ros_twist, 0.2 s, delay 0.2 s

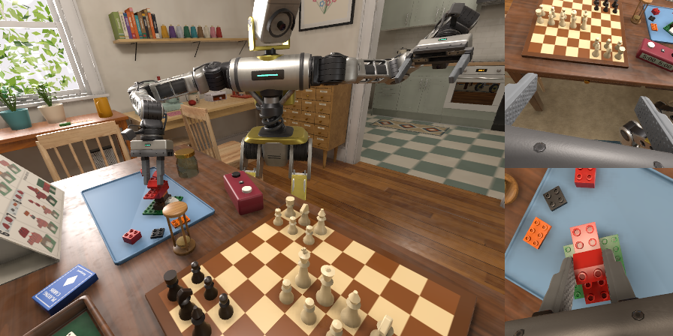R 466 -294 109, 39 5 -92, 13 -99 0, 31. L 266 434 352, 62 -50 -61, -65 -76 -4, 110. Base. Camera 986 155 428, -87 -23 -43, -23 97 -6

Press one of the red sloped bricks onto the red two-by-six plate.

right_twist: {linear: {x: -0.002, y: 0.001, z: -0.011}, angular: {x: 0.00, y: 0.00, z: 0.00}}
right_gripper: {position: 0.021}
left_twist: {linear: {x: 0.000, y: 0.000, z: 0.000}, angular: {x: 0.00, y: 0.00, z: 0.00}}
left_gripper: {position: 0.110}
cmd_vel: {linear: {x: 0.000, y: 0.000}, angular: {z: 0.00}}
